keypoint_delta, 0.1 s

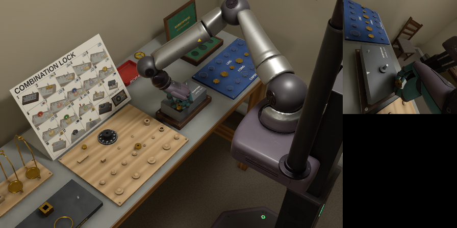R 35 1187 1211, 0 100 1, 100 0 6, 17, tips 14 30 124, 24 62 125, 6 63 125, -10 43 56, -22 42 51. Base. Camera 1272, 0 71 70, 100 0 0

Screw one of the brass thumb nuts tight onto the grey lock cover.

R500500501518499512482499485t503516495i499493498m500494497r500500500l500500500 B500500500
